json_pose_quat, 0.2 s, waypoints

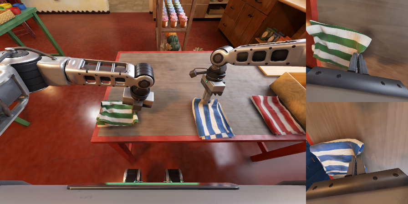R 428 -246 821, -25 0 -97, 97 1 -25, 3. L 376 81 821, 0 25 -97, 0 -97 -25, 4. Base. Head 0 54. Camera 113 0 1255, 58 0 -81, 0 -100 0
{"right": {"position": [0.428, -0.246, 0.821], "rotation": [0.091, -0.698, -0.705, 0.087], "gripper": 0.003}, "left": {"position": [0.376, 0.081, 0.821], "rotation": [0.127, -0.992, 0.000, -0.001], "gripper": 0.004}, "base": [0.000, 0.000, 0.000], "head": [0.000, 0.948]}

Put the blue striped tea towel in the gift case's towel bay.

{"right": {"position": [0.427, -0.247, 0.831], "rotation": [0.082, -0.702, -0.703, 0.078], "gripper": 0.002}, "left": {"position": [0.376, 0.083, 0.831], "rotation": [0.118, -0.993, 0.000, -0.001], "gripper": 0.006}, "head": [0.001, 0.946]}
